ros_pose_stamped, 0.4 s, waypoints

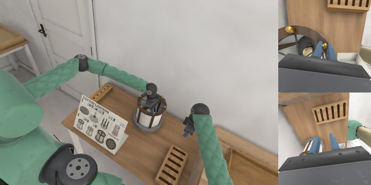R 600 -554 1161, 0 0 -100, -100 1 0, 32. L 727 -306 1017, -7 -34 -94, -98 21 0, 17. Base. Camera 2 -463 1981, 63 26 -73, 49 -86 11
right_pose: {position: {x: 0.5995, y: -0.5542, z: 1.1607}, orientation: {x: -0.705, y: 0.709, z: -0.001, w: 0.001}}
right_gripper: {position: 0.0316}
left_pose: {position: {x: 0.7274, y: -0.3056, z: 1.0171}, orientation: {x: 0.618, y: -0.766, z: 0.111, w: 0.138}}
left_gripper: {position: 0.0168}
base: {forward: 0.0000, left: 0.0000, turn_left: 0.000}

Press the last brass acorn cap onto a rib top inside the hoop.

right_pose: {position: {x: 0.6013, y: -0.5551, z: 1.1596}, orientation: {x: -0.705, y: 0.709, z: 0.000, w: 0.001}}
left_pose: {position: {x: 0.7284, y: -0.3069, z: 1.0167}, orientation: {x: 0.618, y: -0.766, z: 0.110, w: 0.138}}
left_gripper: {position: 0.0000}
